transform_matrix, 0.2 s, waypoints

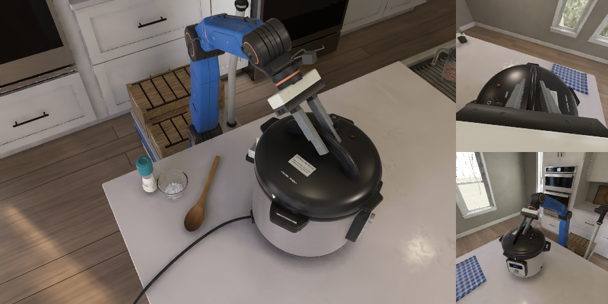R 974 -62 350, 78 19 -60, 24 -97 0, 36. Camera 1383 -548 1056, -55 30 -78, 48 88 0
matrix: 0.585 0.237 0.776 0.974 0.142 -0.971 0.190 -0.062 0.799 -0.001 -0.602 0.350; gripper: 0.036

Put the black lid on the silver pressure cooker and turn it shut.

matrix: 0.598 0.126 0.792 0.975 0.075 -0.992 0.101 -0.064 0.798 -0.001 -0.603 0.348; gripper: 0.000
